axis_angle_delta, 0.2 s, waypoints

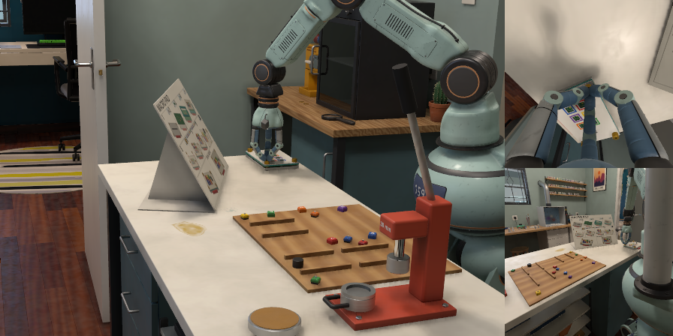R 351 -423 43, 0 0 -100, 57 -82 0, 2, tips 0 -8 146, 9 4 146, -7 6 146. Base. Camera 1094 1587 590, -32 -91 -26, -95 32 2

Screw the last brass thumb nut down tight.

position: 0.0 0.1 -0.4; rotation: 0.00 0.00 -1.00 30.3; gripper: 0.0; thumb: 0.0 0.5 -0.2; index: -0.8 -0.3 -0.4; middle: 0.6 -0.5 -0.3
base: 0.0 0.0 0.0
